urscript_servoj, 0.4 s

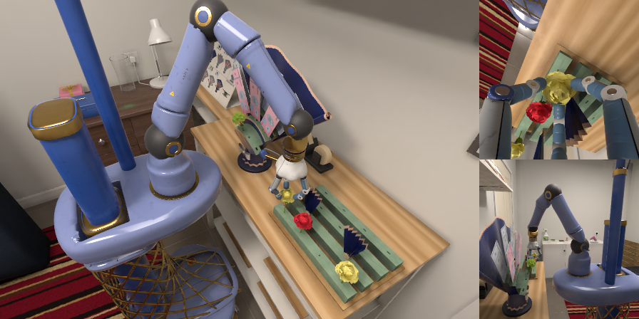R joints -11 25 -56 124 31 46 -65, 371 -218 140, 0 1 -100, 100 0 0, 40, tips 0 -29 146, 24 14 146, -24 14 146. Torso joints 594. Base. Camera -6 -645 754, 34 68 -65, 89 -46 -2
servoj([-0.1845, 0.4380, -0.9769, 2.1601, 0.5400, 0.7960, -1.1372])
rq_move(183)
set_thumb([0.000, -0.029, 0.146])
set_index([0.024, 0.014, 0.146])
set_middle([-0.024, 0.014, 0.146])
set_torso([0.594])
set_base([0.000, 0.000, 0.0000])

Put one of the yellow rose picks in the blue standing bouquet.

servoj([-0.2247, 0.3969, -1.0204, 2.1352, 0.4786, 0.8464, -1.0857])
rq_move(210)
set_thumb([0.000, -0.018, 0.142])
set_index([0.011, 0.006, 0.140])
set_middle([-0.011, 0.006, 0.140])
set_base([0.000, 0.000, 0.0003])
